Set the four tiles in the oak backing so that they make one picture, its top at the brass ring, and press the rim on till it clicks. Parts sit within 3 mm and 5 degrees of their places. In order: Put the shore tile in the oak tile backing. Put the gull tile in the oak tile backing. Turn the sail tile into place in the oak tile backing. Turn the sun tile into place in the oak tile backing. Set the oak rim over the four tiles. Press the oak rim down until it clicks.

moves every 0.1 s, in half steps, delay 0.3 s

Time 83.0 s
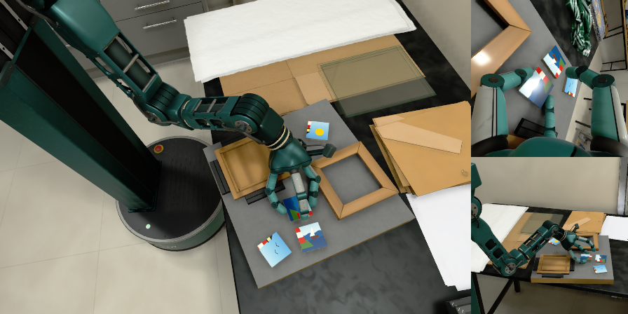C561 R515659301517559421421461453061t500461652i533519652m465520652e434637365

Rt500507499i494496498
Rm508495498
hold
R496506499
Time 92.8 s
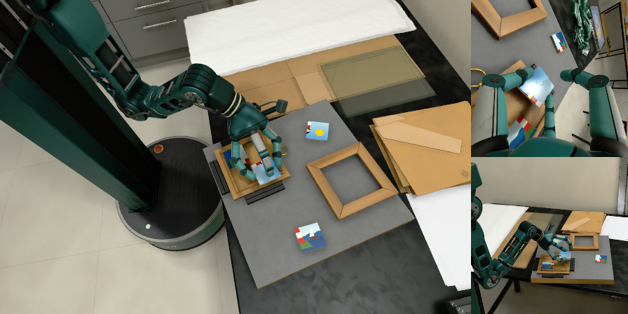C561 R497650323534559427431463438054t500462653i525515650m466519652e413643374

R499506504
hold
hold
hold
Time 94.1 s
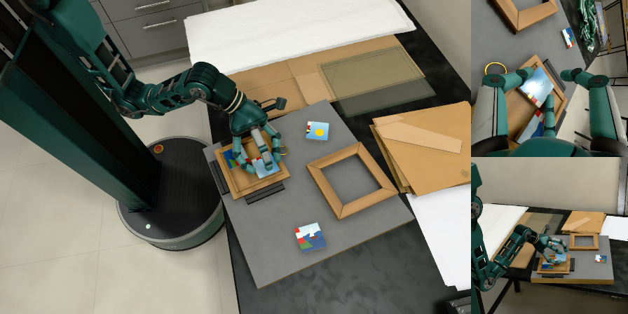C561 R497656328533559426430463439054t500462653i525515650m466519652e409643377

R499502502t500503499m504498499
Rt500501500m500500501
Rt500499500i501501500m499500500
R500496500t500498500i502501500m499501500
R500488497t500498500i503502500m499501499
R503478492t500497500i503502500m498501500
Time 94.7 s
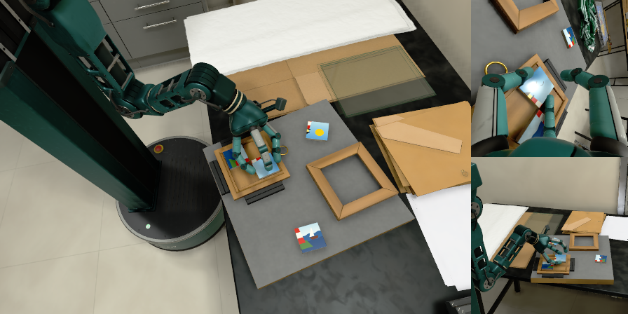C561 R497656328533559426430463439055t500461653i525515650m466520653e408643377

R513470475t500496500i509505501m496502500
R527468453i509505502m498501500
R539476427499500502500i508505502m498501500
R548488411
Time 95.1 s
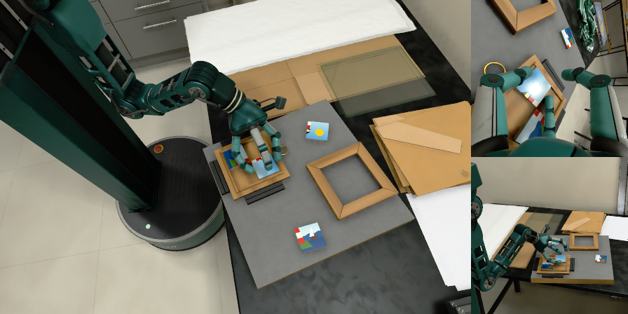C561 R497654328533559426430463439060t500459653i528516650m464521652e409643376

R553494400499500502500
R553498400499500502500
R553502400499500502500i501501500
R551506403499500502500
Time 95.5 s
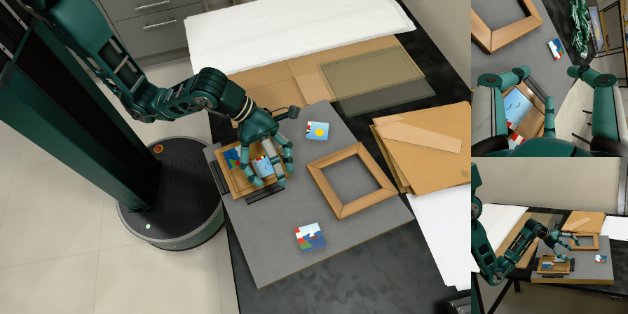C561 R504649314532559426430462439070t500456653i537521652m462522653e421641370

R543512417499500502500
R534518436
R522520459
R511520481
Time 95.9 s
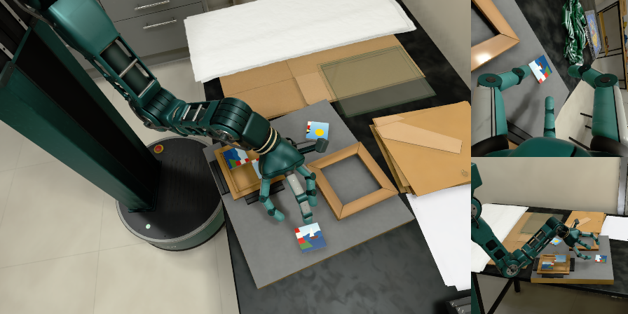C561 R515650294531559426430461440071t500456653i538522652m462522653e434636359

R505514494500498500500
hold
R500502500
hold
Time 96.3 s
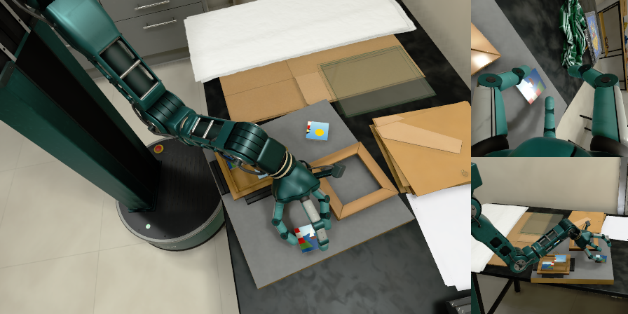C561 R520653284531559425430461440071t500456653i538522652m462522653e439633353

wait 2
R500504500499502502500
R500510500
R500516500499500502500
R499520502t500502500i498499500m502499500
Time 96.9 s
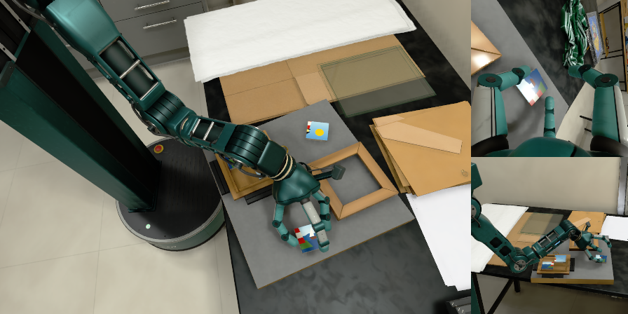C561 R520654284531559426431461439071t500456653i538522652m462522653e439633353

R500518500t500504499i496497499m505497499
R500516500t500502500i498499500m502499500
R500512500t500505500i496498500m504498500
R500510500i497498500m504498500
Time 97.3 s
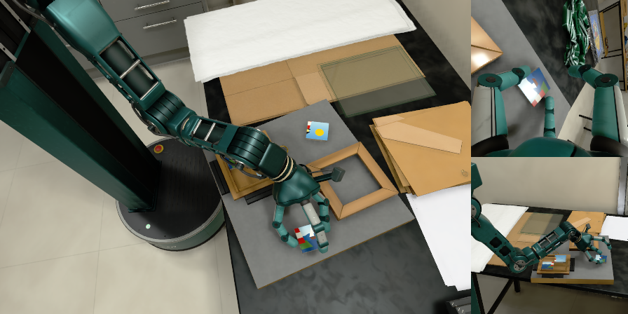C561 R520657284530559425431459440071t500456653i538522652m462522653e438633354

Rt500504500i496498500m500500501
Rt500499500i496498500
R498508499t500501500i499499500m503499500
Rt500505499i495497499m507496498
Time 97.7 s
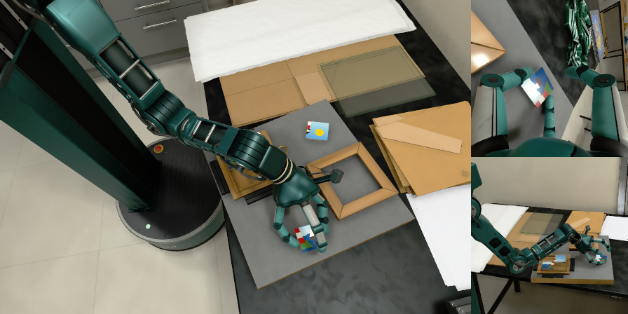C561 R520659284531559425431460440063t500460652i534520652m465520652e438633354

Rt500507499i494497499m509495498
hold
R498506499t500507499i496498499m509495498
R498496499
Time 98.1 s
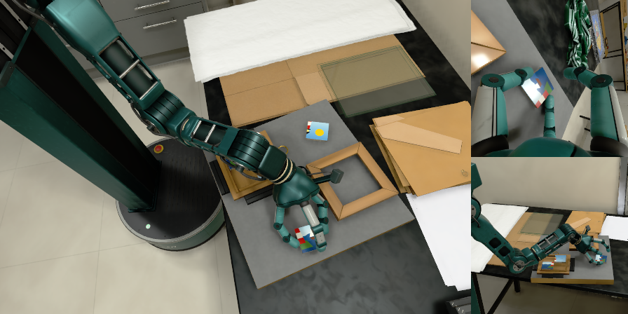C561 R520659284531559425431460440060t500461652i531518652m465520653e438633354

R497484500500502503500
R495462504502506501500
R491446513500512500500
R480454525500524500500
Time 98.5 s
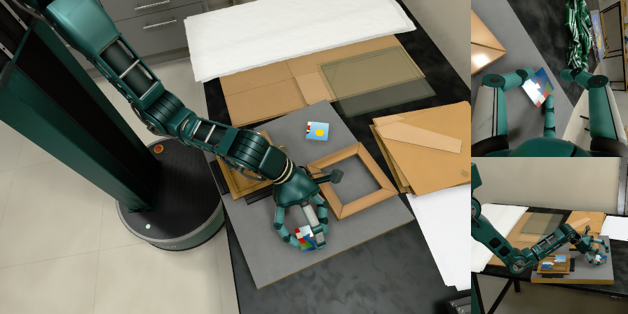C561 R520659284531559425431460440054t500462652i525515651m466520652e438633354

R471472533500534503500
R468488536500540503500
R468494536500540503500
R466500537500540503500
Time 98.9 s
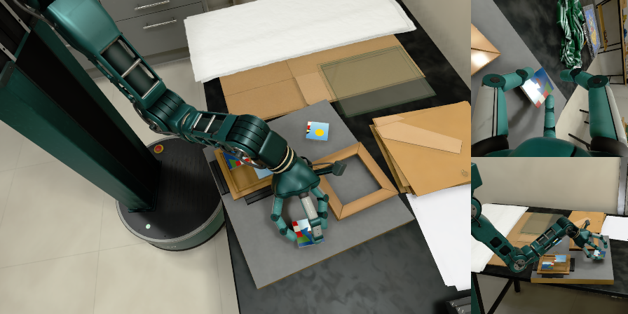C561 R518651286524559423426460446054t500462653i525514651m466520652e439633355

R466500537500540503500
R466500537500540503500
R467500538500540503500
R467500538500540503500
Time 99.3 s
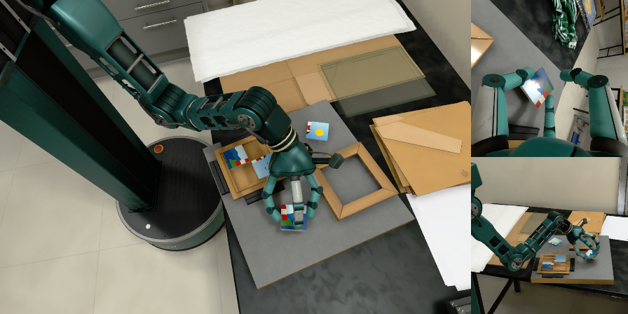C561 R510649294501560420415459468054t500462653i525514651m466520652e440634361

R466500537500540503500
R467500535500540500500
R467500535502540501500
R467498535500540503500
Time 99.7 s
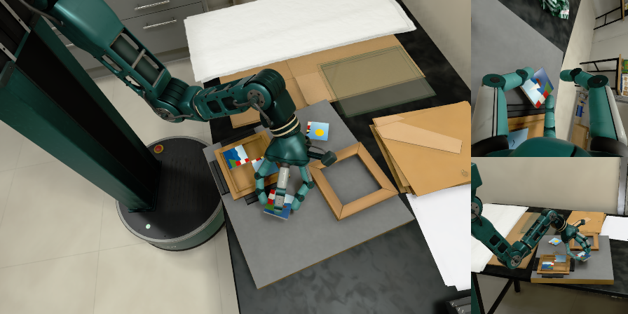C561 R503650301478560424410457493054t500462653i525514651m466520652e443634364

R467498535500540503500
R466500537500540503500
R466500537500540503500
R467500535500540503500
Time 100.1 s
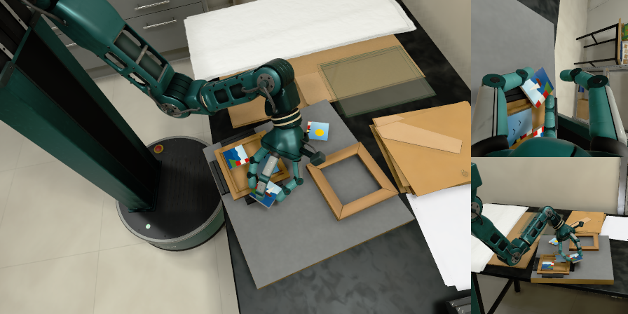C561 R495649309457560433412456518054t500462653i525514651m466520652e446632367

R467502535502538501500
R470504530502534501500
R477508525502528501500
R485510517500518503500
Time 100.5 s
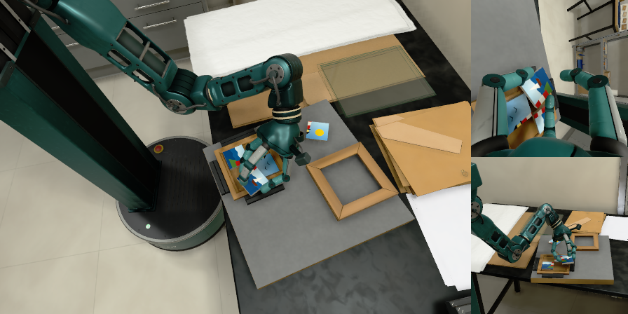C561 R488649317439560448421455541054t500462653i525514651m466520652e449631368

R490514510500510503500
R496510505500506500500
R499506502
R500502500
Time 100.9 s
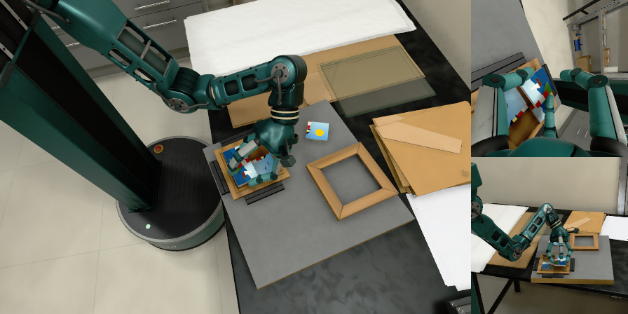C561 R482651323429560462431454556054t500462653i525514651m466520652e450630368

hold
hold
hold
R501504498499500502500
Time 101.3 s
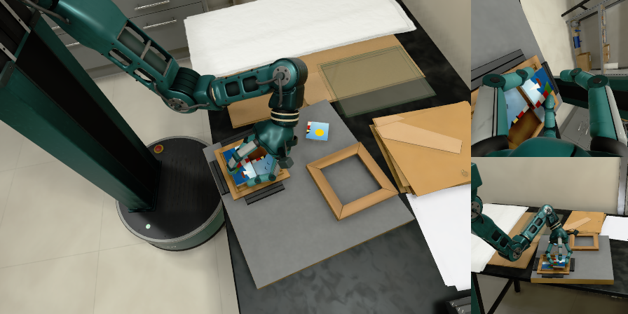C561 R482652323428560464433454558054t500462653i525514651m466520652e450630368

R504508498498500503500
R504510498
R503510500
R500508500
R499506502
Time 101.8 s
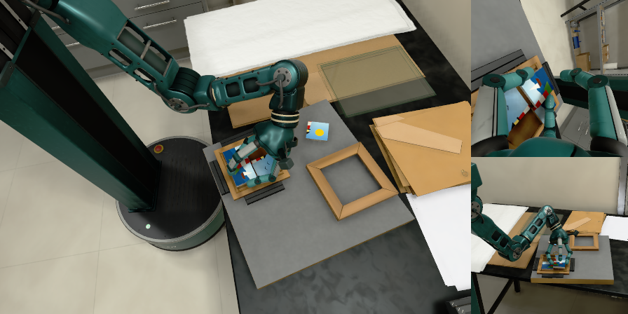C561 R482653323428558463433454558054t500462653i525514651m466520652e450630368

hold
hold
R500500500
hold
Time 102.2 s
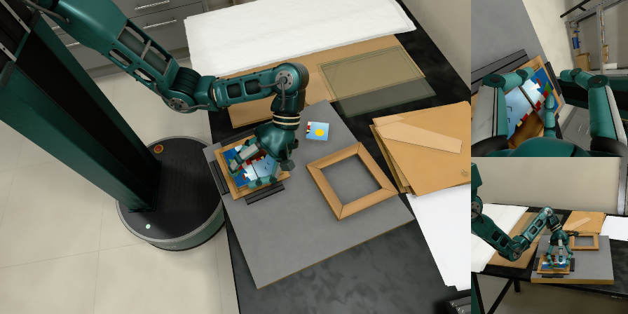C561 R482655323428558463433454558054t500462653i525514651m466520652e450630368

Rt500505499m507496499
R500502500t500502500m502499500
Rt500499500i501500500m499500500
R500500500t500499500i501501500m499501500
R500498500t500498500i502501500m498501500
R502488501t500498500i503502500m497502500
R505480504500498500500t500495500i507504501m494503500
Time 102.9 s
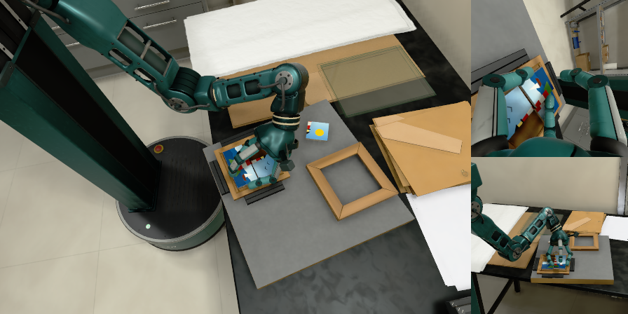C561 R482655323428558463433454558055t500460653i525514651m466520653e450630368

R522472514500490500500t500497500i510506501m496502500
R543472529498482499500i509505502m499501500
R566478546500474497500i507504501
R581488555500466497500
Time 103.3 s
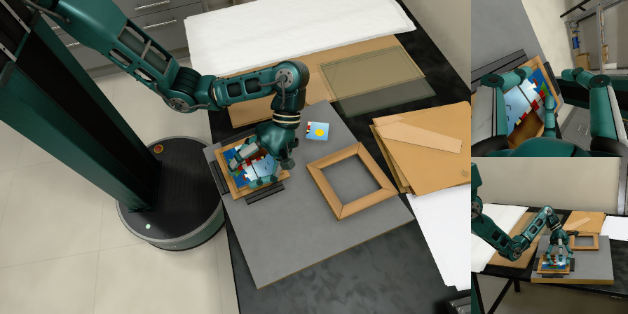C561 R483653323428558463433454558062t500458653i528516651m463522652e450630368

R588494559498462496500
R590498560499462494500
R588500559499464494500
R588502559499464494500
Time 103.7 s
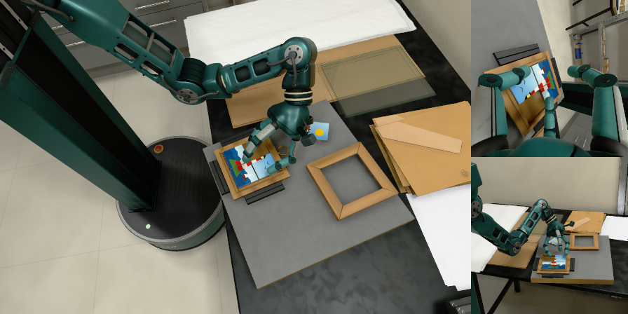C561 R495649331436559451423455545071t500456653i537522652m461523653e455627373

R588504559499464494500
R585506557501464496500
R573512549501468496500
R557518537501476496500
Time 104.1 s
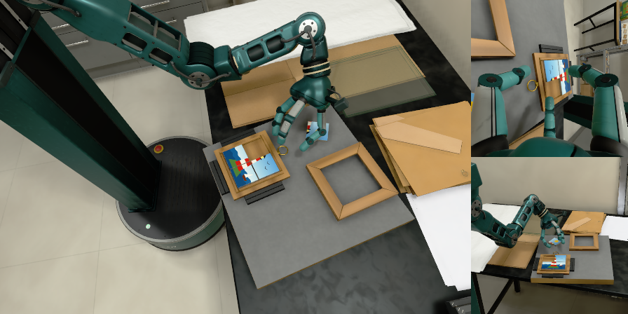C561 R514649343453560435413458525072t500456653i538522652m461522653e461622381

R533522522500484497500
R517520510
R506514505
R504506501
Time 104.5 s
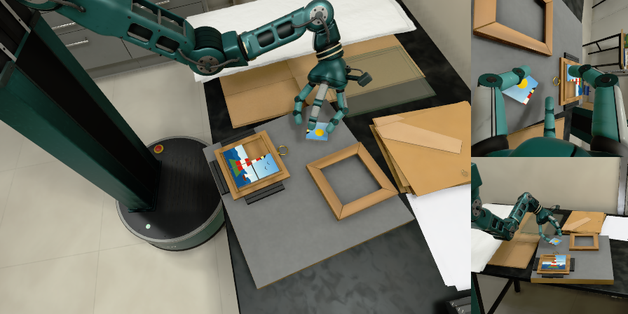C561 R529651352469560427409460505072t500456653i538522652m461522653e466617386

R500502500
hold
hold
R500506497
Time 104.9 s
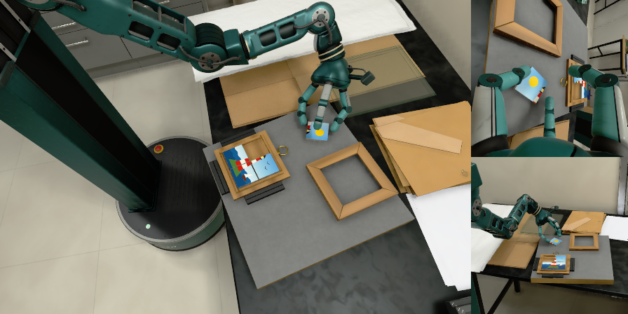C561 R532654354472560425408460502072t500456653i538522652m461522653e467617387

R498514496
R498518496
R500520497t500502500i498499500m502499500
R500520500t500504499i496498499m504498499
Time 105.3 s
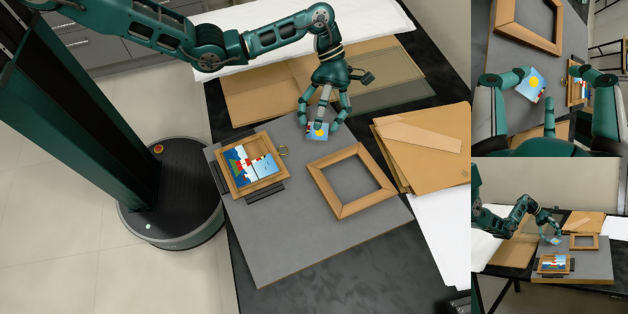C561 R532654354472561425408460502072t500456653i538522652m461522653e466617387

R500518500t500503500i498499500m502499500
R502512501t500506500i496498500m504498500
R500510500i497498500m504498500
Rt500501500i496498500m499500500
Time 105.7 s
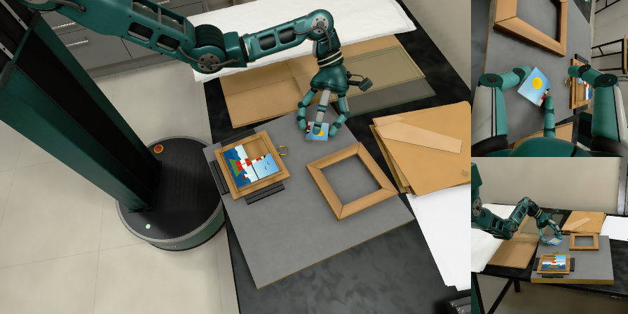C561 R531658353472560425408460502069t500457653i537521652m462522652e466617387

Ri496498500
Rt500502499i500500501m501500500
Rt500505499i497498499m505497499
Rt500508499i494497498m508495499
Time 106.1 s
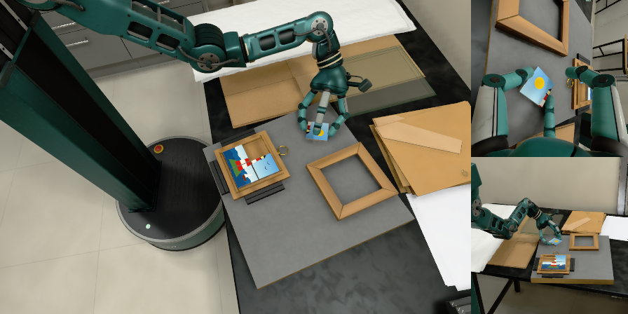C561 R532659353473560425408461502062t500461653i533519652m464521652e466617387

hold
hold
R498500499
R498490499
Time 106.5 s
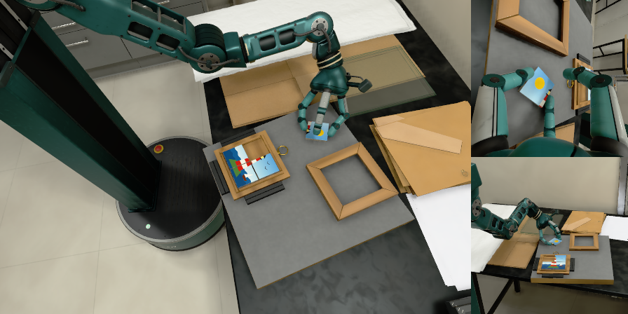C561 R532660353472560425408461502057t500462652i529516651m465520652e466617387

R498470499500498500500
R497452500500494500500
R488454499499486502500
R484466495499478502500
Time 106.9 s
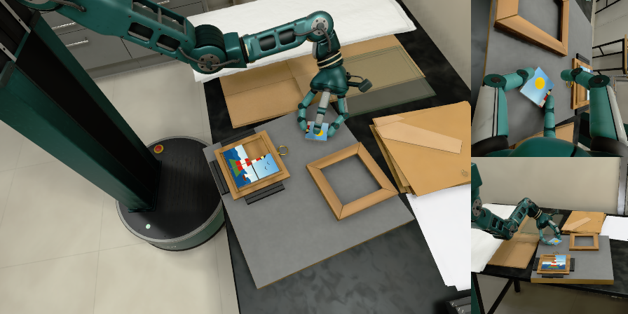C561 R532658353472561425408460502055t500463653i526515650m465520652e466617387

R484480495499476502500
R486488495499480502500
R490496497499486502500
R494498498500492500500
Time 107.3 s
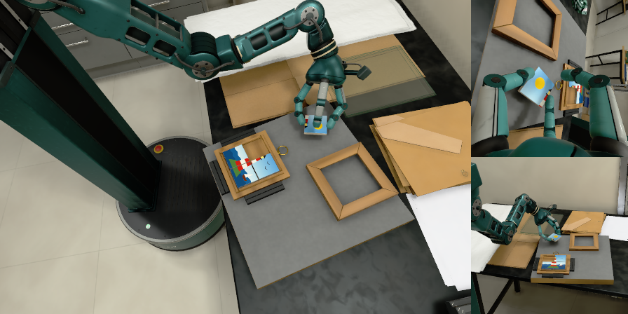C561 R530650353481560423409460491055t500463653i526515650m465520652e462621386

hold
hold
Rt500506498m509496498
R500500500
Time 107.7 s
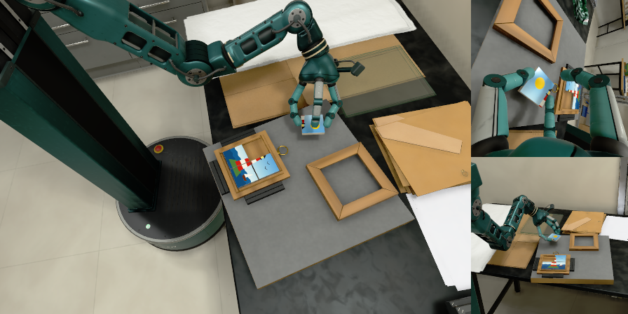C561 R528649352488560421410460483055t500463653i526515650m465520652e456626385

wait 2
R500502500e497494500
Re496488499
Rm509496498e496482499
Rm509496498e493478500
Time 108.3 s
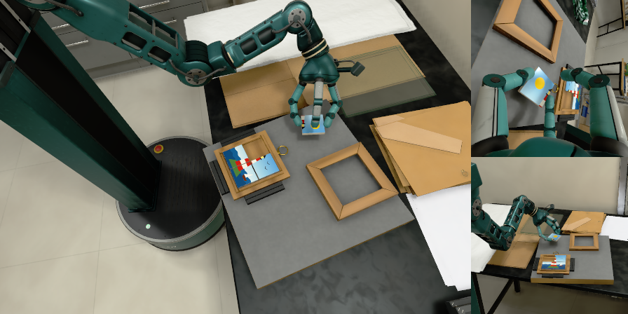C561 R528649352488560421410460483055t500463652i526515650m465520652e456626385

Rm509496498e493474500
Rm509497498e493468500
Rm509497498e493466500
Rm509497498e493462500
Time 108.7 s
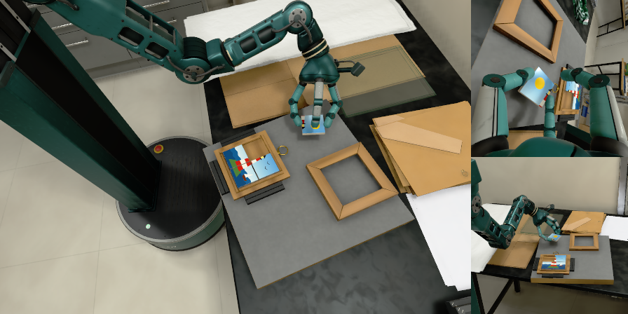C561 R528649352488560421410460483055t500463652i526515650m465520652e456623385

Rm509497498e494460498
Rt500506499m509497498e496458499
Rm509497498e496458499
Rm509497498e497458500
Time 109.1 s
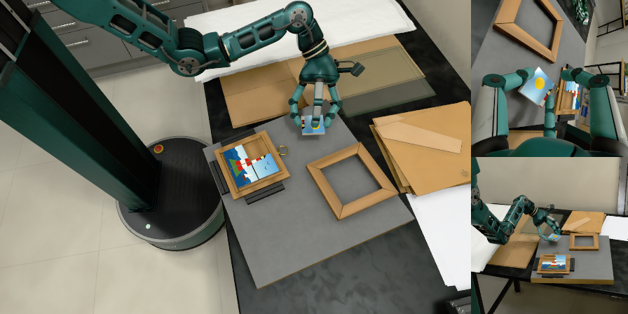C561 R528649352488560421410460484055t500463652i526515650m465520652e454616385

Rm509497498e500456500
Rm509497498e500456500
Rm509497498e503456500
Rm509497498e503462500
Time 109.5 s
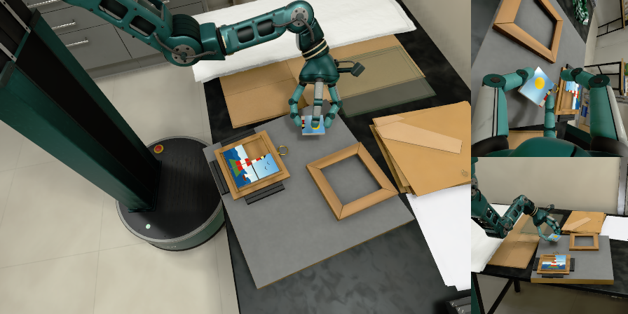C561 R528649352488560421410460483055t500462653i526515650m465520652e454607385

R500498500m509497498e503468500
Rm509497498e503474500
Rm509497498e503478500
Rm509497498
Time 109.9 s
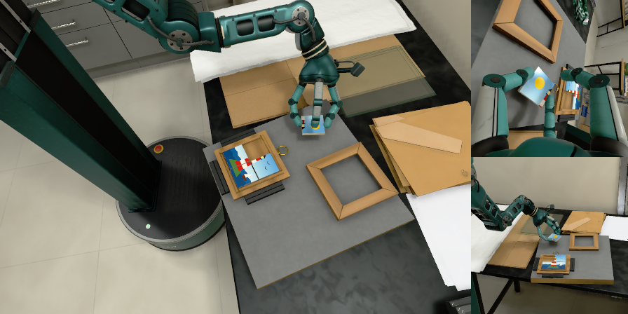C561 R528649352488560421410460483055t500462653i526515650m465520652e455598385

Rm509497498
Rm509497498
Rm509497498
Rm509497498
